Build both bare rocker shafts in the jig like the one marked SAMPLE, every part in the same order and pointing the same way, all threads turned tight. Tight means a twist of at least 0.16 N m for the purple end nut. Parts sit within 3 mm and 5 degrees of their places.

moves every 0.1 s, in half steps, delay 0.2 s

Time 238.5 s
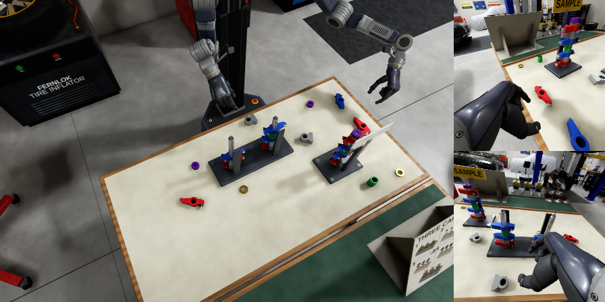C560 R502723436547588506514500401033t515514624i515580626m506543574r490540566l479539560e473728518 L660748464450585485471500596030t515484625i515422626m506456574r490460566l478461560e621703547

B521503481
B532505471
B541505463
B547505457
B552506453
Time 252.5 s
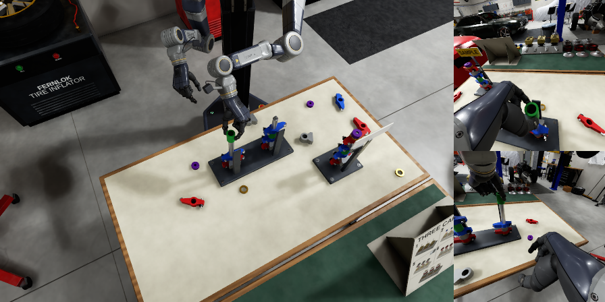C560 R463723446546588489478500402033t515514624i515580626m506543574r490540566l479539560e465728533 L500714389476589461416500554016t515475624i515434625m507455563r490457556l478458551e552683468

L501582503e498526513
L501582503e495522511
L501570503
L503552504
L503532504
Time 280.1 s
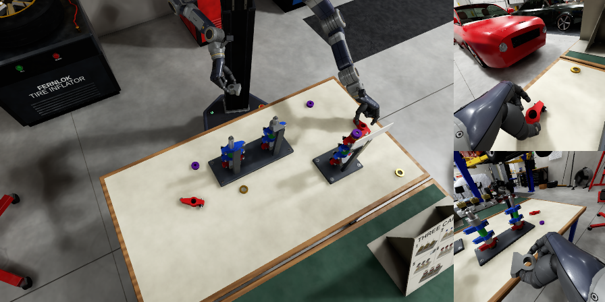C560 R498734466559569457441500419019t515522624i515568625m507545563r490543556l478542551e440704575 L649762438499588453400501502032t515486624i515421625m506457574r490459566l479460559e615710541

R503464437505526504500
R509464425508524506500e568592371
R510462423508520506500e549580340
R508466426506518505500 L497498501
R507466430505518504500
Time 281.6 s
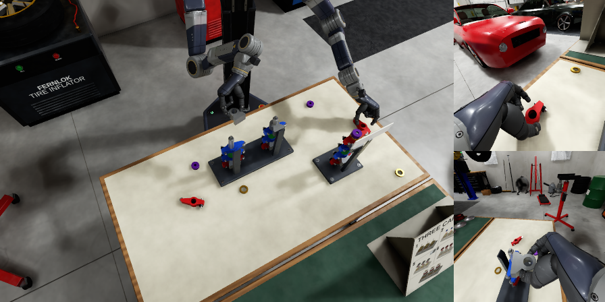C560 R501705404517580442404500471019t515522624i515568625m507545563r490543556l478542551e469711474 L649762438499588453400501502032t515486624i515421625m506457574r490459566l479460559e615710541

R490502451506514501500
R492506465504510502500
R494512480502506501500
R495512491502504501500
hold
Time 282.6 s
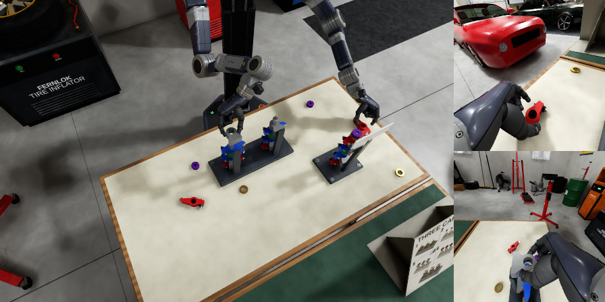C560 R499707388507584447401500487019t515522624i515568625m507545563r490543556l478542551e474702466 L649762438499588453400501502032t515486624i515421625m506457574r490459566l479460559e615710541

R497526505499496497500
R498528504
R497532501
R496536503
R499542502
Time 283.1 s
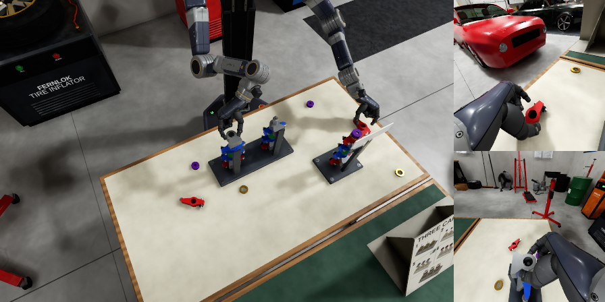C560 R499714388509584446401501484019t515522624i515568625m507545563r490543556l478542551e472706469 L649762438499588453400501502032t515486624i515421625m506457574r490459566l479460559e615710541

R499548502500502500500
R499540502
R499528502500502500500
R499512502
hold
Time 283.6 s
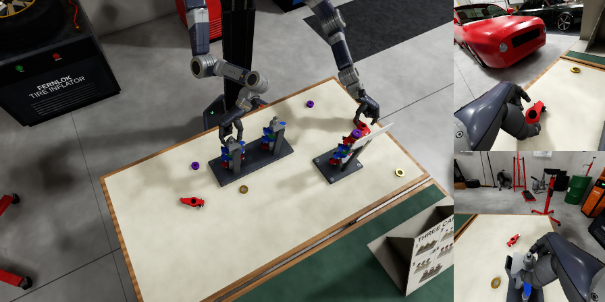C560 R499725388508584446401500486019t515522624i515568625m507545563r490543556l478542551e471709473 L649762438499588453400501502032t515486624i515421625m506457574r490459566l479460559e615710541

hold
Rt501518496i502483495 L497512501t500496500i500504500
R497496501t501506499i501494499 L497526501501500503500t500495500i500505500
R497488501t500499500i500501500 L497528501t500495500i500505500
R496478503t500498500i500502500 L497520501t500496500i500505500
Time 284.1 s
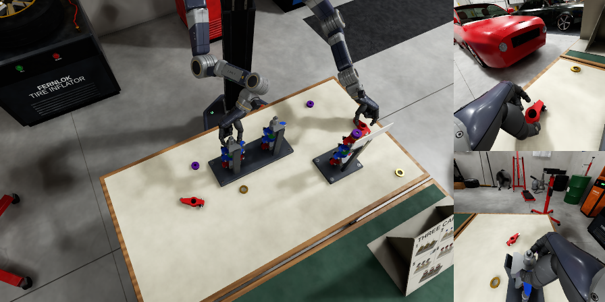C560 R499725388508584446401500486020t514522624i515569625m507545563r490543556l478542551e471709473 L649765438499588453400500502028t515483624i515424625m506457574r490459566l479460559e614711541

R496464505t500497500i500503500 L499512502t500496500i500505500
R493458510500502500500t500496500i500503500 Li500504500
R484462524497508501500t501494500i501508500m500499505r500498504l500498504 Lt500496500i500505500
R473470538496512500500i500507500m500500506r500499504l500499503e488506503 Lt500496500
R458482547496516498500m500500506r500498507l501498506 Lt500495499i500505499r500500499
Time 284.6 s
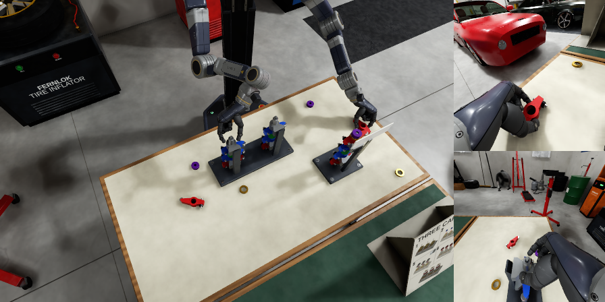C560 R498716391506584445401500488028t514517624i515575626m507544564r490542557l478541551e472708471 L649769438498588453400499502020t515478624i515430626m506457574r490459566l479460559e613711540

R444492549498520499500m500500506r500499504l500500503 Lt501489498i501511497m500500497r500500497l500500498
R441498545497520501500r500500503l500500503e491524529 Lt501484496i502517495
R440500542497520501500m499500503r500500502l500500502e509532542 L497496501t501484496i502516496m500500497r500500497l501500497
R429504548500522500500r500500502e521536554 L497486501t501482496i502517496m500500497r500500497
R413506554500526500500m500500501r500500502e516536559 L499476502m500500497r500500497l501499498
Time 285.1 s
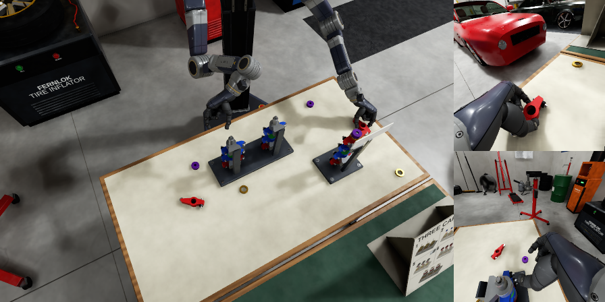C560 R484714402497582443400500505033t515514624i515579626m506544573r490541564l478540557e468715479 L649769438498588453400499502018t515477624i515432625m506457571r490460563l479460557e613712540

R400510557500528500500r500500502l501500501e502530556 L496466503498502499500i502517495m500500497r500500497l500500498
R394512556500528500500r500499501e492526549 L491458505500504500500
R391514552502526501500l500499501e493522548 L477456507500510500500t502483496m500500497r500499497l500500498
R390514550502524501500l500499501e487520542 L463458509500516500500e509490524
R389514552502522501500 L442454515500526500500m500500497r500499498l500499498e510486536
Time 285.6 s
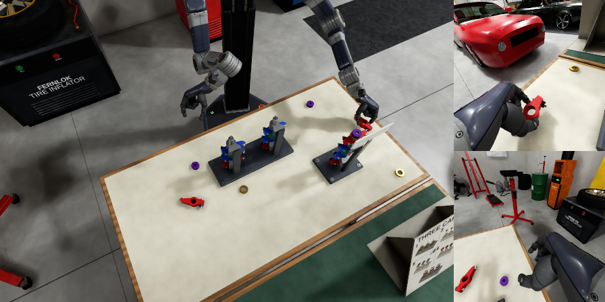C560 R456717417484582446404501529033t515514624i515579626m506544574r490540566l479540559e469723494 L647760439497588453400499506017t515476624i515432625m506456567r490459559l479460554e615710543

R391516552503522499500 L424446520500534500500e511482543
R399516559505524498500 L412440522501540498500m500499498r499499498e514476546
R411516562509524495500 L404440525501544498500l500499499e520468543
R430512560512522494500 L401442526500546500500e524460538
R449508551511518496500 L400444524500548500500e527456531
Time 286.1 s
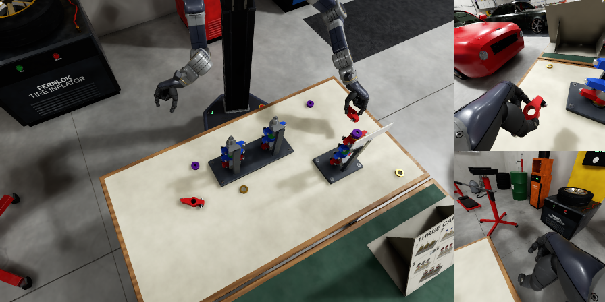C560 R428721432475585454413501549033t515514624i515579626m506544574r490540566l479539560e463726503 L626746443483589457407500537018t515477624i515432625m506456563r490458556l478459552e618704554

R468506536506512496500 L400446524502548501500e533452520
R481504522504508497500 L399448525502550501500e536446513
R490502511 L397448526499550502500e535444506
L397450526499550502500e536444495
L398450525500550500500e537444482
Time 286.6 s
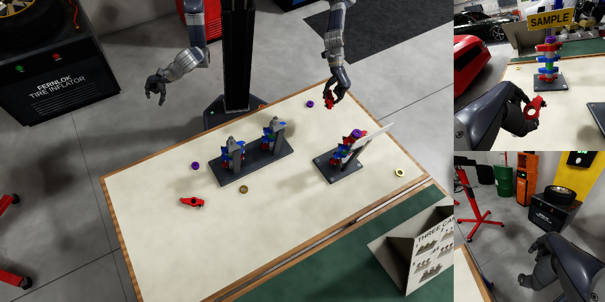C560 R420723440473588461418500558033t515514624i515579626m506544574r490540566l479539560e462727505 L598732450466589469433500574018t515477624i515432625m506455563r490458556l478458551e626691560

L398448525500550500500e535444468
L398448525500550500500t500483495m500499500r500499500e532448455
L398450525500550500500e529452443
L396452524500550500500e528456431
L396454524500550500500e522460420
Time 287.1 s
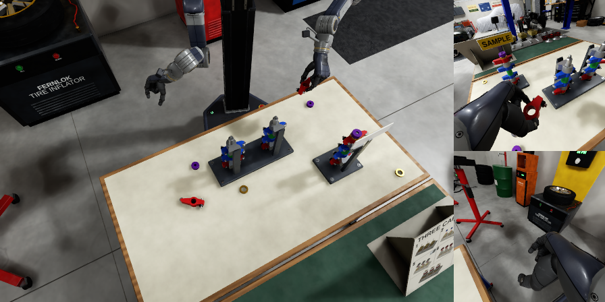C560 R420723440473588462418500558033t515514624i515579626m506544574r490540566l479539560e462727505 L570719457456589488474500596018t514477624i515432625m506455563r490457556l478458551e635677551

L396456524500550500500e513464407
L396458524500548500500e507464397
L398460525500548500500
L403464523499546502500
L418470519499540502500
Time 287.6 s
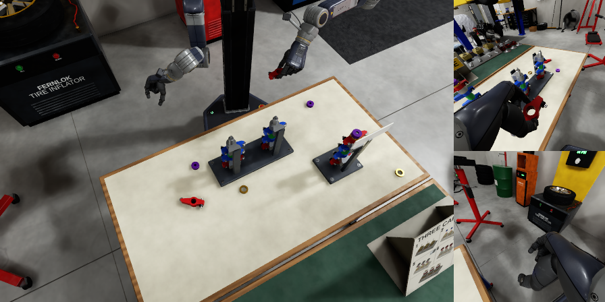C560 R420723440473588461418500558033t515514624i515579626m506544574r490540566l479539560e462727505 L545708463456590507516500599018t514477624i515432625m506455563r490457556l478458551e638669531

L435476516500532500500
L456486513500520500500
L474494508499512502500e489492473
L488498506e494494488
L496498503e497500496
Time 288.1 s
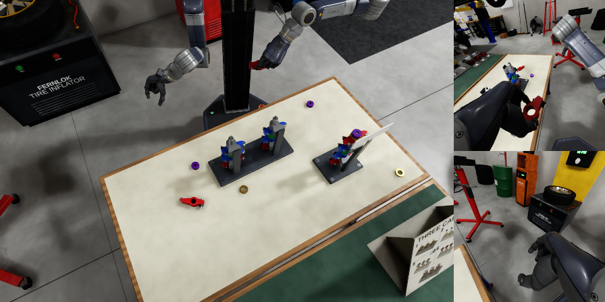C560 R420723440473588461418500558033t515514624i515579626m506544574r490540566l479539560e462727505 L526702468460589520545500589018t514477624i515432625m506455563r490457556l478458551e633664507

R499498502
hold
Lt503483496
hold
L501498503
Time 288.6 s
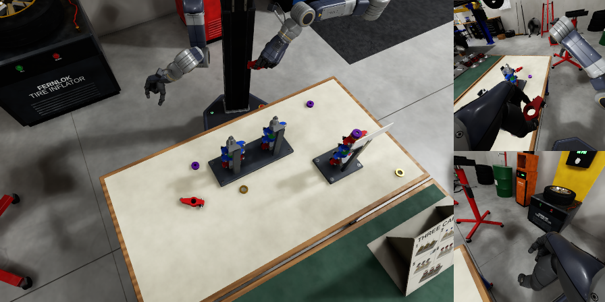C560 R420723440473588462418500558033t515514624i515579626m506544574r490540566l479539560e462727505 L526702468460589520545500589018t514477624i515432625m506455563r490457556l478458551e633664506

L501500503
hold
hold
hold
B502499502
B509495507
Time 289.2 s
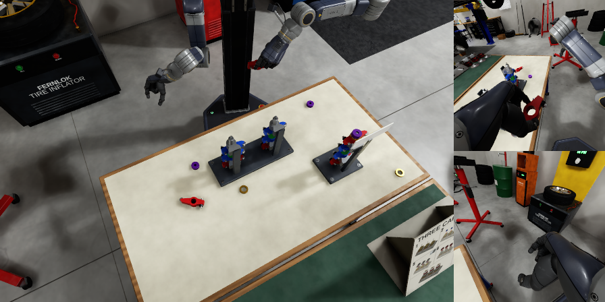C560 R420723440473588461418500558033t515514624i515579626m506544574r490540566l479539560e462727505 L526703468460589520545500589019t515477624i515432625m506455563r490457556l478458551e633664507

B520490515
Lt501482496 B530486523
L495502491501500498500 B539482529
B546479535
B551477539
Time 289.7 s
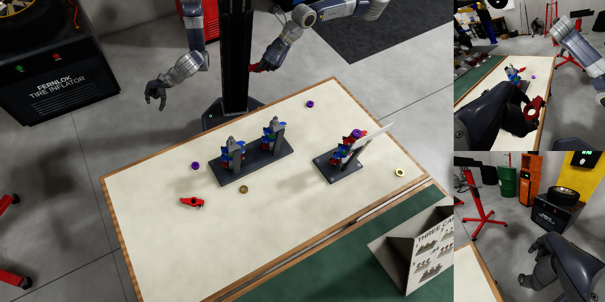C560 R423723426475588460415500553033t515514624i515579626m506544574r490540566l479539560e461727489 L527702459459589518540501591019t515477624i515432625m506455563r490457556l478458551e632664502

B554476542
B555475542
B554475542
B552476540
B547479537
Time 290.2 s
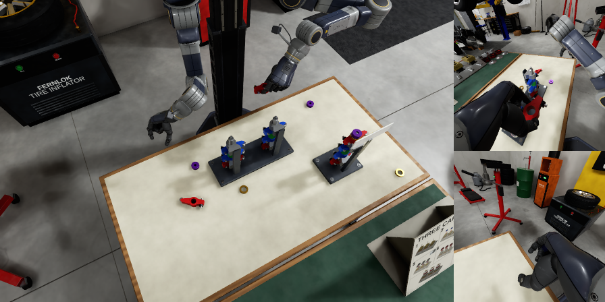C560 R435723383482588457408500540033t515514624i515579626m506544574r490540566l479539560e463727451 L533703431457590512526500597018t515477624i515432625m506455563r490457556l478458551e630664490

B541482531
B533485525
B523488518
B513493511
L498496508
